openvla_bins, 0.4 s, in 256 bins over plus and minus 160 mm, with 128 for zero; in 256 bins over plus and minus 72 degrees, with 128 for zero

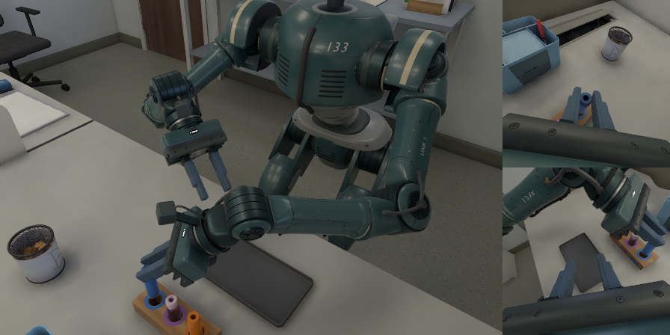R -67 39 688, 42 90 -15, -85 32 -42, 36. L -169 164 620, -79 47 39, 3 -61 79, 19. Base. Camera 1377, 0 -79 -61

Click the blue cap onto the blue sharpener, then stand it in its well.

128 128 128 128 128 128 83 128 134 133 129 128 128 0 128 128 128
